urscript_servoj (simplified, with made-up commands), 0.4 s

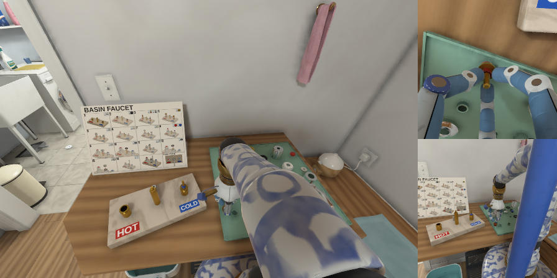R joints 27 -19 30 135 11 62 8, 300 41 51, 0 0 -100, 98 -20 0, 12, tips 0 -13 147, 13 8 146, -12 7 147. Torso joints 374. Base. Camera 25 139 571, 77 -11 -62, -14 -99 0
servoj([0.4754, -0.3325, 0.5223, 2.3591, 0.1898, 1.0795, 0.1324])
rq_move(233)
set_thumb([0.000, -0.013, 0.147])
set_index([0.013, 0.008, 0.146])
set_middle([-0.012, 0.007, 0.147])
set_torso([0.374])
set_base([0.000, 0.000, 0.0000])

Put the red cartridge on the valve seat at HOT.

rq_move(255)
set_thumb([0.000, -0.011, 0.146])
set_index([0.007, 0.004, 0.147])
set_middle([-0.009, 0.006, 0.147])
set_base([0.000, 0.000, -0.0001])
